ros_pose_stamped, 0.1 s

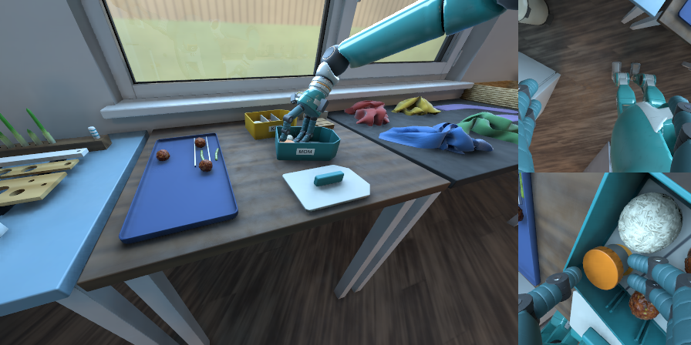R 429 -463 46, 10 57 -82, -14 -81 -57, 46, tips 0 -32 145, 12 31 147, -12 31 147. L 298 239 424, 0 0 -100, 0 -100 0, 126, tips 0 75 145, 12 -74 147, -12 -74 147. Base. Head -46 36. Camera 169 -63 265, 57 -58 -58, -72 -70 0
right_pose: {position: {x: 0.4289, y: -0.4630, z: 0.0461}, orientation: {x: -0.950, y: 0.082, z: -0.029, w: 0.300}}
right_gripper: {position: 0.0460}
right_thumb: {thumb_x: 0.0000, thumb_y: -0.0322, thumb_z: 0.1451}
right_index: {index_x: 0.0115, index_y: 0.0309, index_z: 0.1466}
right_middle: {middle_x: -0.0115, middle_y: 0.0310, middle_z: 0.1467}
left_pose: {position: {x: 0.2983, y: 0.2389, z: 0.4243}, orientation: {x: -1.000, y: 0.000, z: -0.001, w: 0.001}}
left_gripper: {position: 0.1261}
left_thumb: {thumb_x: 0.0000, thumb_y: 0.0751, thumb_z: 0.1454}
left_index: {index_x: 0.0115, index_y: -0.0741, index_z: 0.1465}
left_middle: {middle_x: -0.0115, middle_y: -0.0741, middle_z: 0.1465}
base: {forward: 0.0000, left: 0.0000, turn_left: 0.000}
head: {pan: -0.799, tilt: 0.622}

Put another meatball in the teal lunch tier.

right_pose: {position: {x: 0.4282, y: -0.4637, z: 0.0591}, orientation: {x: -0.951, y: 0.082, z: -0.028, w: 0.298}}
right_gripper: {position: 0.0476}
right_thumb: {thumb_x: 0.0000, thumb_y: -0.0331, thumb_z: 0.1451}
right_index: {index_x: 0.0115, index_y: 0.0316, index_z: 0.1465}
right_middle: {middle_x: -0.0115, middle_y: 0.0317, middle_z: 0.1467}
left_pose: {position: {x: 0.2982, y: 0.2390, z: 0.4243}, orientation: {x: -1.000, y: 0.000, z: -0.001, w: 0.001}}
